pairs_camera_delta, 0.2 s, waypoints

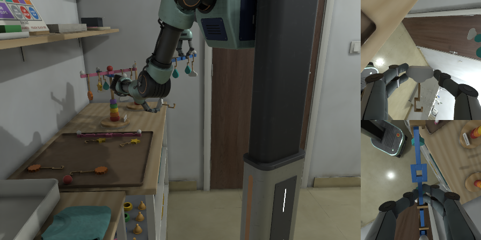R 27 -358 1571, 2 95 31, -87 -13 47, 2, tips 0 -10 145, 12 8 147, -12 9 146. L -111 -86 1403, 69 31 65, 32 -94 11, 49, tips 0 34 145, 12 -32 146, -12 -33 146. Base. Camera 1390, -2 -94 -33

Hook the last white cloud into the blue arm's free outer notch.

R: position x=+1 y=+0 z=-1 grip=-2 thumb thumb_x=+0 thumb_y=+23 thumb_z=-12 index index_x=+0 index_y=-22 index_z=-12 middle middle_x=+0 middle_y=-20 middle_z=-11 | L: position x=+39 y=-42 z=+28 rotation rx=-15.1 ry=-9.3 rz=-38.3 grip=-15 thumb thumb_x=+0 thumb_y=-7 thumb_z=-2 index index_x=+0 index_y=+6 index_z=-1 middle middle_x=+0 middle_y=+6 middle_z=-1 | base forward=+0 left=+0 turn_left=+0.0
